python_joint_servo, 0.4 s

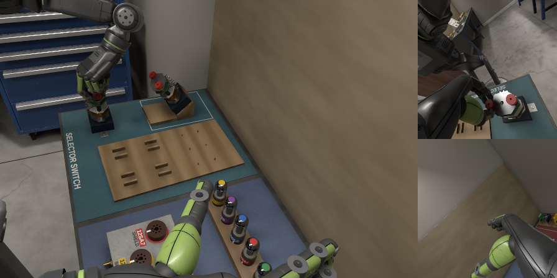R joints 43 69 0 141 -137 79 -49, 448 -293 436, 82 55 -14, 57 -82 6, 96, tips 15 -12 123, 21 106 124, 4 106 125, -13 107 122, -28 104 102. L joints 108 62 -115 91 125 -108 -133, 364 359 127, -1 0 -100, 95 30 -1, 14, tips 15 -32 124, 23 -61 125, 6 -61 125, -10 -43 56, -22 -42 51. Torso joints 422. Base. Camera 328 -418 684, 32 65 -69, 92 -37 9
right.servo_j([0.751, 1.201, 0.007, 2.455, -2.392, 1.387, -0.857])
right.gripper.move(0.096)
right.move_thumb(0.015, -0.012, 0.123)
right.move_index(0.021, 0.106, 0.124)
right.move_middle(0.004, 0.106, 0.125)
right.move_ring(-0.013, 0.107, 0.122)
right.move_little(-0.028, 0.104, 0.102)
left.servo_j([1.889, 1.078, -1.999, 1.594, 2.177, -1.890, -2.323])
left.gripper.move(0.014)
left.move_thumb(0.015, -0.032, 0.124)
left.move_index(0.023, -0.061, 0.125)
left.move_middle(0.006, -0.061, 0.125)
left.move_ring(-0.010, -0.043, 0.056)
left.move_little(-0.022, -0.042, 0.051)
torso.move(0.422)
base.move(0.000, 0.000, 0.000)

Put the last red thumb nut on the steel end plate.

right.servo_j([0.753, 1.201, 0.006, 2.456, -2.392, 1.387, -0.857])
left.servo_j([1.888, 1.112, -1.987, 1.584, 2.214, -1.851, -2.212])
left.gripper.move(0.018)
left.move_thumb(0.015, -0.029, 0.124)
left.move_index(0.023, -0.064, 0.125)
left.move_middle(0.005, -0.064, 0.125)
left.move_ring(-0.011, -0.043, 0.055)
left.move_little(-0.021, -0.041, 0.052)
